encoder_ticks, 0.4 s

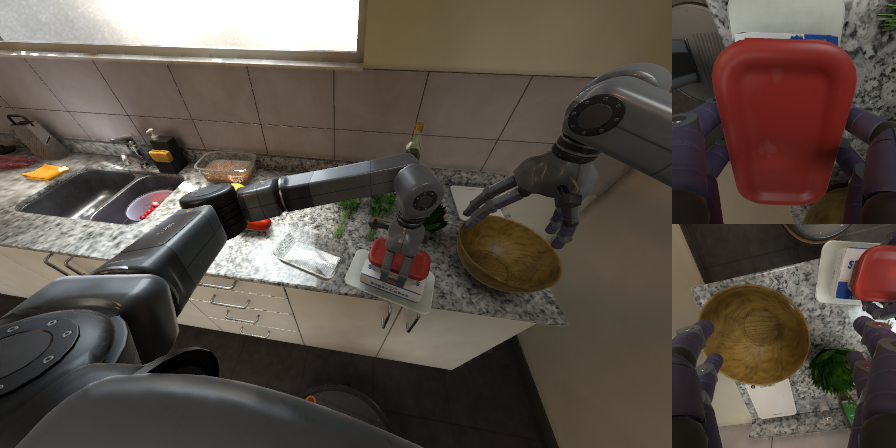R joints 96 62 -83 116 98 -100 -34, 581 -242 253, 0 0 -100, 0 100 0, 151, tips 22 -87 176, 22 87 176, -22 87 176, -22 -87 176. L joints 67 29 -73 98 -108 96 59, 515 -26 79, -2 -3 -100, 100 -8 -2, 74, tips 22 46 176, 22 -47 176, -22 -47 176, -22 46 176. Torso joints 706. Camera 126 25 628, 65 22 -73, 32 -95 0
3140,2751,1107,3373,3166,911,1657,151,22,-87,176,22,87,176,-22,87,176,-22,-87,176,2806,2379,1220,3158,823,3144,2725,74,22,46,176,22,-47,176,-22,-47,176,-22,46,176,706

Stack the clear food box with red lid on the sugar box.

3140,2751,1107,3374,3166,910,1657,151,22,-87,176,22,87,176,-22,87,176,-22,-87,176,2806,2379,1220,3158,822,3144,2725,115,22,67,176,22,-67,176,-22,-67,176,-22,67,176,706
